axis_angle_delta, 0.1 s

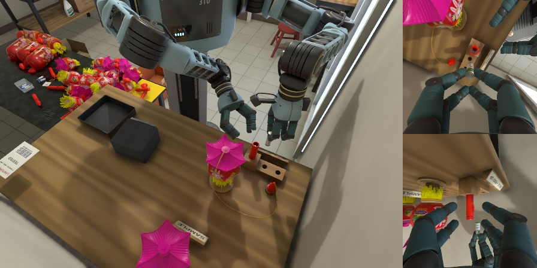R 429 82 898, 88 15 -44, -17 99 0, 42, tips 19 -30 131, 19 29 131, -19 29 131, -19 -29 131. L 520 139 970, 10 -3 -99, -94 34 -10, 8, tips 19 12 130, 19 -12 131, -19 -7 130, -19 4 130. Base. Camera 849 -162 1465, -61 15 -78, 26 97 -1

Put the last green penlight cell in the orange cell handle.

right position: 0.0 0.0 0.0; rotation: -0.96 -0.06 -0.27 0.1; gripper: 4.3; thumb: 0.0 0.0 0.0; index: 0.0 0.0 0.0; middle: 0.0 0.0 0.0; ring: 0.0 0.1 0.0
left position: -2.6 -0.6 0.8; rotation: -0.14 -0.52 0.84 15.5; gripper: 0.0; thumb: 0.0 -1.5 -0.7; index: 0.0 2.5 -1.4; middle: 0.0 2.3 -1.3; ring: 0.0 -2.4 -1.5
base: 0.0 0.0 0.0
